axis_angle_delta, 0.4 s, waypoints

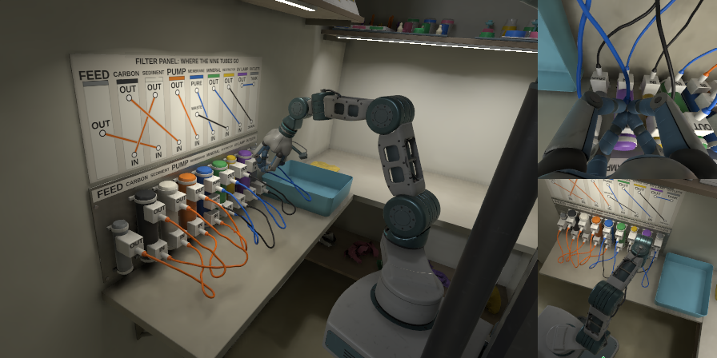R 666 -80 1055, 43 16 -89, 33 88 33, 6, tips 0 -16 154, 14 0 154, 0 8 150, -8 0 151. Base. Camera -102 664 1472, 64 -65 -40, -68 -72 8

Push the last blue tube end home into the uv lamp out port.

position: 1.0 0.4 0.1; rotation: -0.30 0.93 0.22 1.9; gripper: 0.0; thumb: 0.0 2.8 -2.0; index: -4.1 0.0 -3.8; middle: 0.0 -3.3 -3.2; ring: 3.3 0.0 -3.2
base: 0.0 0.0 0.0
